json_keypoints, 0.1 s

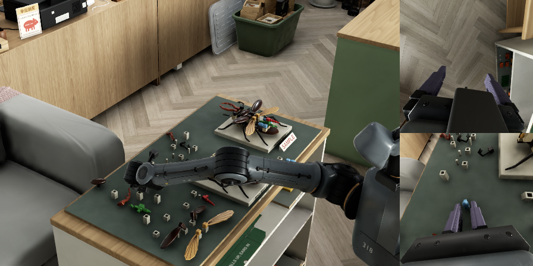R 376 -777 882, -53 -46 -71, -65 76 -1, 23. L 462 -37 707, 0 0 -100, 0 -100 0, 94. Base. Camera 1135 634 2110, -47 -70 -54, -84 55 2
{"right": {"points": [440.4, -722.5, 967.3, 390.3, -793.8, 882.1, 362.7, -761.2, 881.8]}, "left": {"points": [461.7, -37.0, 826.7, 461.7, -94.0, 706.7, 461.7, 20.0, 706.6]}, "base": [0.0, 0.0, 0.000]}

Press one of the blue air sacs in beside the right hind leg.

{"right": {"points": [437.6, -724.3, 963.3, 388.0, -795.9, 878.1, 359.9, -763.0, 877.7]}, "left": {"points": [461.8, -36.9, 826.7, 461.8, -93.8, 706.6, 461.8, 20.2, 706.7]}, "base": [0.0, 0.1, 0.000]}
